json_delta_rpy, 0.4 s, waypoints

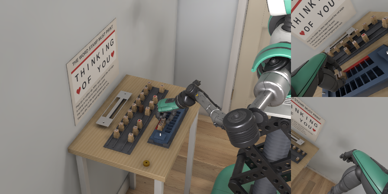R 442 -179 1278, 0 0 -100, 100 0 0, 96, tips 15 -12 123, 21 106 124, 4 106 125, -13 107 122, -28 104 102. L 444 253 887, 13 2 -99, -99 -2 -13, 11, tips 15 -29 124, 15 -65 126, 6 -45 71, -10 -40 64, -22 -40 57. Base. Camera 45 1426 1939, 30 -74 -60, -92 -38 0

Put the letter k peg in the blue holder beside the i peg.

{"left": {"position": {"x": 9.0, "y": 12.5, "z": 30.2}, "thumb": {"thumb_x": 0.1, "thumb_y": -0.4, "thumb_z": 0.1}, "index": {"index_x": -0.5, "index_y": 0.5, "index_z": -0.1}, "middle": {"middle_x": 0.0, "middle_y": 0.0, "middle_z": 1.9}, "ring": {"ring_x": 0.0, "ring_y": -0.1, "ring_z": 1.9}, "little": {"little_x": 0.5, "little_y": 0.5, "little_z": 1.8}}, "base": {"forward": -0.2, "left": 0.0, "turn_left": 0.0}}
